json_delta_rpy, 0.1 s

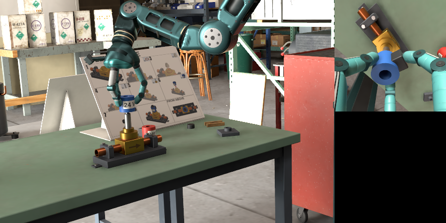R 516 144 170, 0 -2 -100, 9 -100 2, 46, tips 0 -30 152, 28 16 152, -27 16 152. Base. Camera -461 1349 444, 56 -81 -20, -83 -56 -5

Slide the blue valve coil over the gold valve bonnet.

{"arm": {"position": {"x": 0.1, "y": 0.2, "z": -2.4}, "rotation": {"roll": 0.0, "pitch": 0.0, "yaw": 0.9}, "grip": 0.21}}
